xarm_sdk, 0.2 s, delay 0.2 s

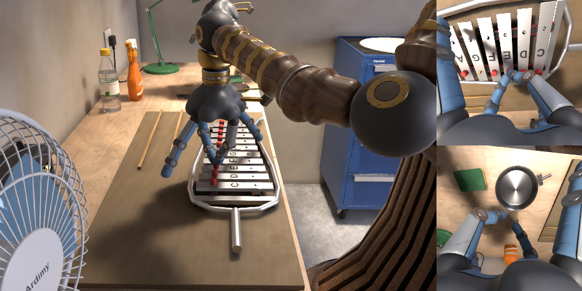R 548 -517 177, 0 0 -100, 65 76 0, 23, tips 0 -21 179, 143 0 160, 0 21 179, -145 0 158. L 549 134 76, -1 0 -100, -65 76 1, 0, tips 0 6 179, 137 0 165, 0 -9 180, -137 0 165. Base. Camera 534 932 499, 1 -90 -44, -100 -1 0
right.set_servo_cartesian([548.1, -516.8, 177.1, 180.0, -0.3, 139.6])
right.set_gripper_position(99)
right.move_thumb(0.0, -21.3, 179.1)
right.move_index(143.5, 0.0, 159.9)
right.move_middle(-0.1, 21.1, 179.2)
right.move_ring(-145.5, 0.0, 157.8)
left.set_servo_cartesian([549.0, 133.9, 75.9, 179.6, -0.1, -139.2])
left.set_gripper_position(0)
left.move_thumb(0.0, 5.5, 178.7)
left.move_index(137.4, 0.0, 164.6)
left.move_middle(-0.4, -9.3, 179.7)
left.move_ring(-136.8, 0.0, 164.8)
base.move(0.0, 0.0, 0.0)

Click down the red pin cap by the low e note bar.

right.set_servo_cartesian([547.2, -517.0, 178.5, 180.0, -0.2, 139.6])
right.set_gripper_position(101)
right.move_thumb(0.0, -21.4, 179.1)
right.move_index(147.3, 0.0, 156.0)
right.move_middle(-0.1, 21.0, 179.2)
right.move_ring(-145.1, 0.0, 158.0)
left.set_servo_cartesian([550.9, 166.8, 84.1, 179.8, -0.1, -139.1])
left.set_gripper_position(2)
left.move_thumb(0.0, 0.7, 176.1)
left.move_index(138.4, 0.0, 163.6)
left.move_middle(-0.2, -0.2, 174.8)
left.move_ring(-138.3, 0.0, 163.3)
base.move(0.4, -0.1, 0.0)
